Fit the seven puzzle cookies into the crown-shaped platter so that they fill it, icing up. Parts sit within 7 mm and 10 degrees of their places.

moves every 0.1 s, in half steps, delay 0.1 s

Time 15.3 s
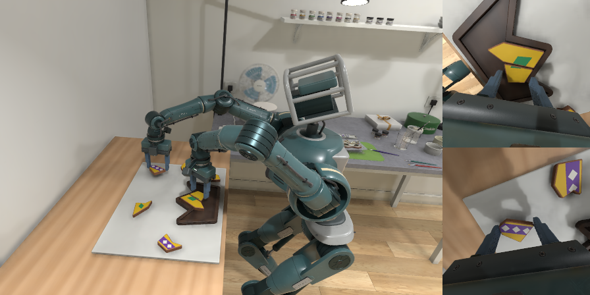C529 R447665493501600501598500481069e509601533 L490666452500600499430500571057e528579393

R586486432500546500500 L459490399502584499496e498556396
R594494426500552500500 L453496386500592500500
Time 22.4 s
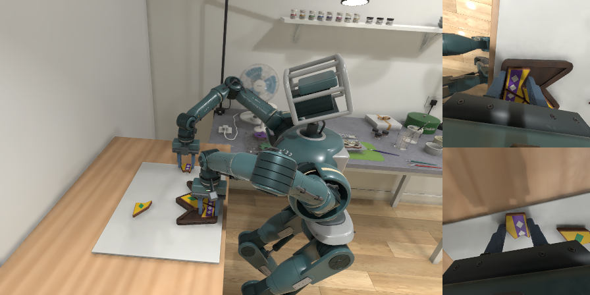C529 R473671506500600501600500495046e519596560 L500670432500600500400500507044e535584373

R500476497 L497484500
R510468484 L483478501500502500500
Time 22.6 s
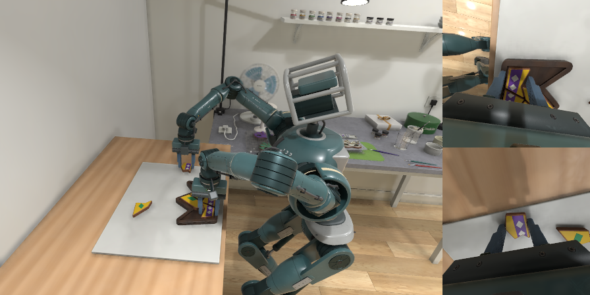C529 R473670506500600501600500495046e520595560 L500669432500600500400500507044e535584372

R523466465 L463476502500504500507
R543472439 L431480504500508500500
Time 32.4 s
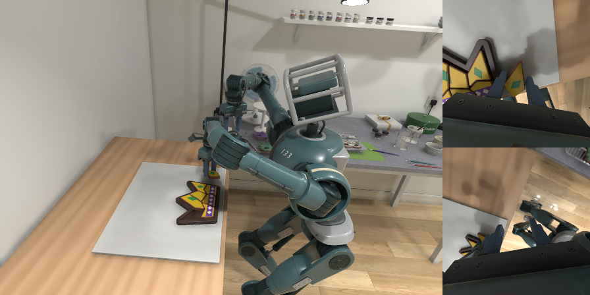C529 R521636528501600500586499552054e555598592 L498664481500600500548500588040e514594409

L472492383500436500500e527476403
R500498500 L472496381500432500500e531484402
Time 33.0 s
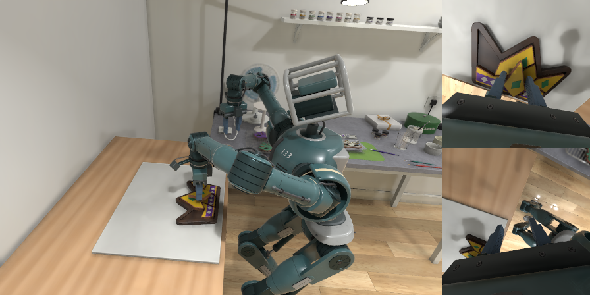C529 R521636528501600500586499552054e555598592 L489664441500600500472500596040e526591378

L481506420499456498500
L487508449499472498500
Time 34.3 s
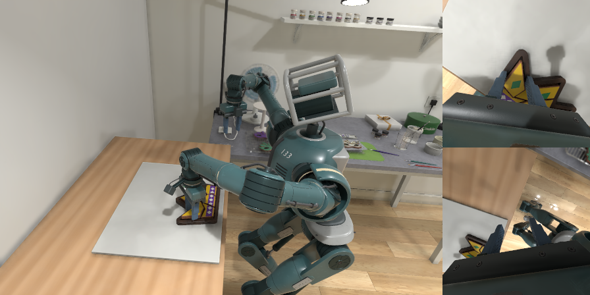C529 R521636528501600500586499552054e555598592 L486670428500600500450500587040e529594370

L501504502
hold
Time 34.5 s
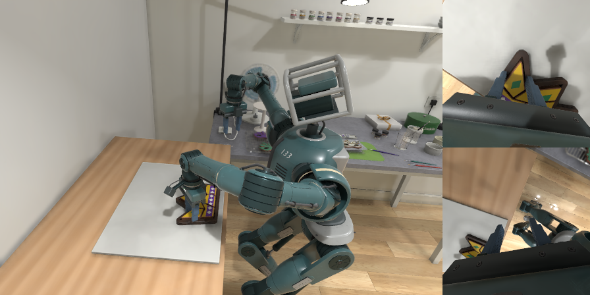C529 R521636528501600500586499552054e555598592 L486670428500600500450500587040e529595370

hold
L500502500500500500510
L500502500500500500508
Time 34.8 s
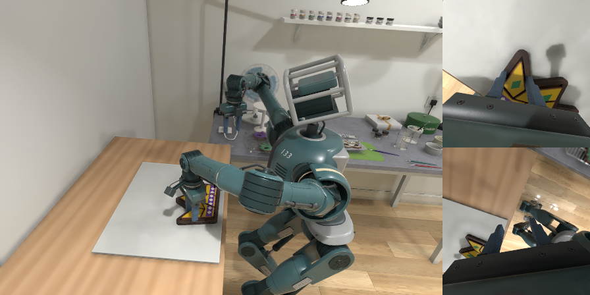C529 R521636528501600500586499552054e555598592 L486670428500600500450500587040e529595370

hold
hold
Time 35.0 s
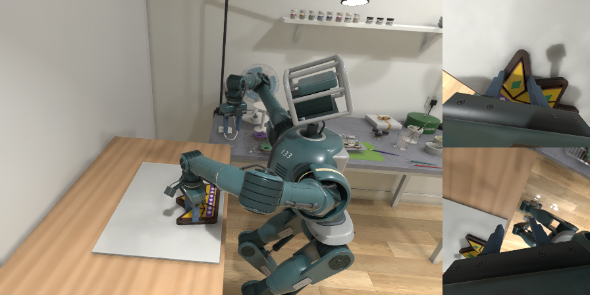C529 R521636528501600500586499552054e555598592 L486671428500600500450500587048e529595370

L500494500
L500486500
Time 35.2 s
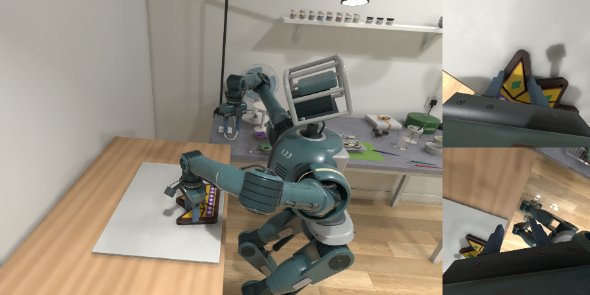C529 R521636528501600500586499552054e555598592 L486670428500600500450500587048e529595370

L499470493e512486496
L501454476e524482485
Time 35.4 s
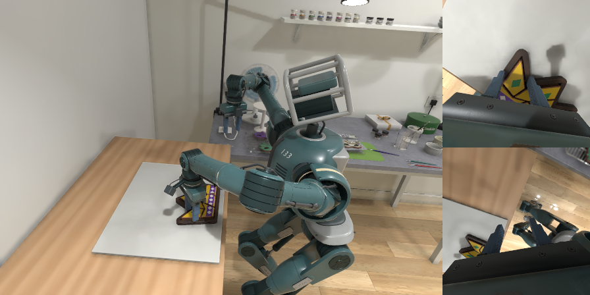C529 R521636528501600500586499552054e555598592 L486667428500600500450500587048e530593370

L504438451500500500529e537488467
L506428422e553494451
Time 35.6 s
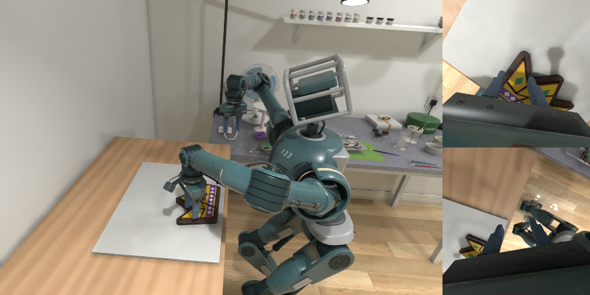C529 R521636528501600500586499552054e555598592 L486660422500600500450500587053e534592366

L508426406e559498446
L510432402e558506450
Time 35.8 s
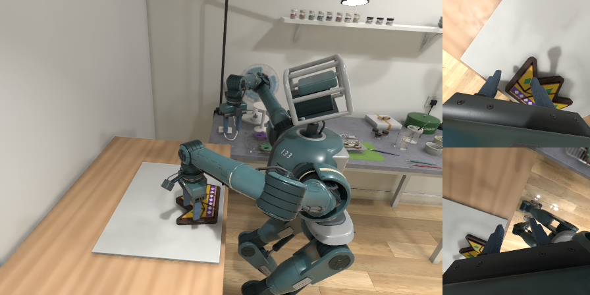C529 R521636528501600500586499552054e555598592 L487652412499600500450500587071e541591360

L507450417e546508462
L506472441499500498500
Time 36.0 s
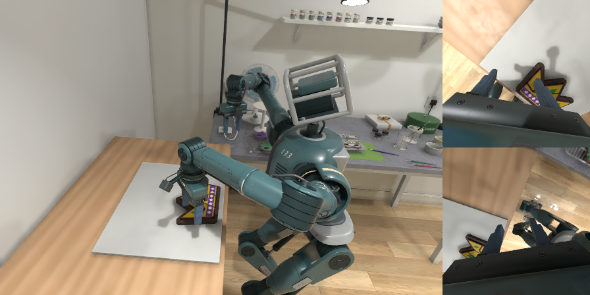C529 R521636528501600500586499552054e555598592 L488646402499600500450499587077e547593355

L503486466
hold
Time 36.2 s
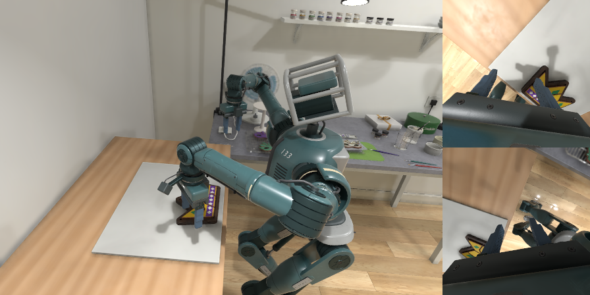C529 R521636528501600500586499552054e555598592 L489644398500600500450500587077e549593353

hold
hold
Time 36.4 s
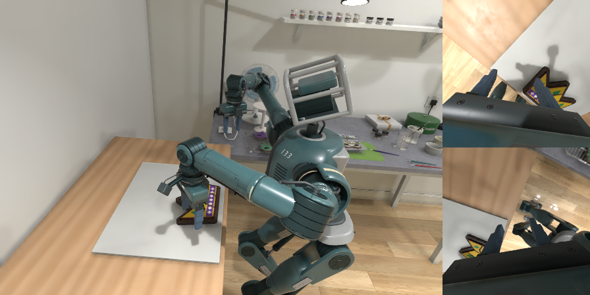C529 R521636528501600500586499552054e555598592 L489644398500600500450500587077e549593353

hold
hold
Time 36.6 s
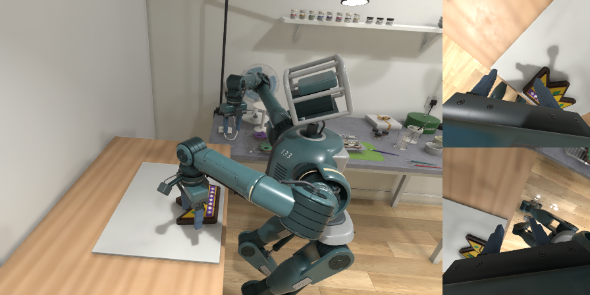C529 R521636528501600500586499552054e555598592 L489644398500600500450500587077e549593353

hold
hold
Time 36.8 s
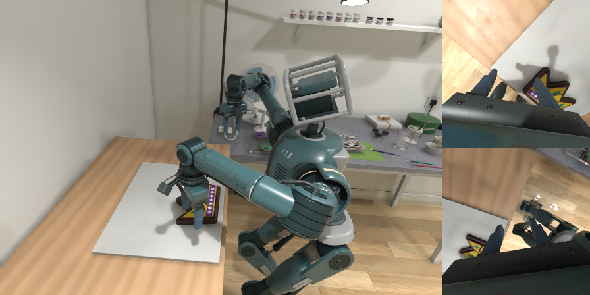C529 R521636528501600500586499552054e555598592 L489644398500600500450500587077e549593353

hold
hold
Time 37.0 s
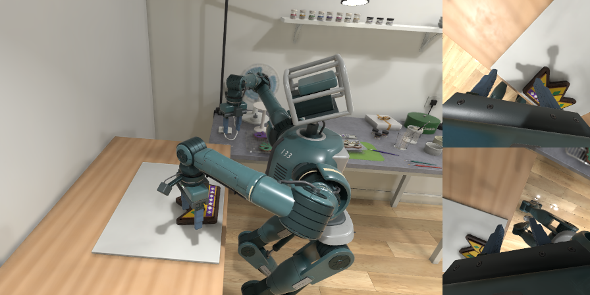C529 R521636528501600500586499552054e555598592 L489644398500600500450500587077e549593353

hold
hold
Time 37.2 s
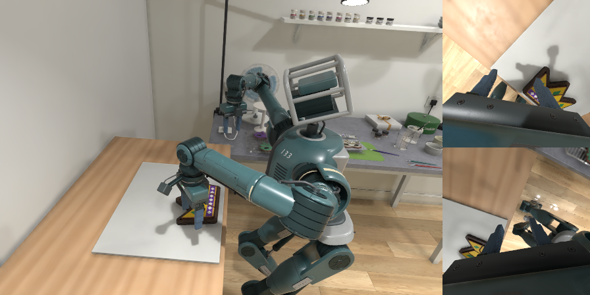C529 R521636528501600500586499552054e555598592 L489644398500600500450500587077e549593353

done
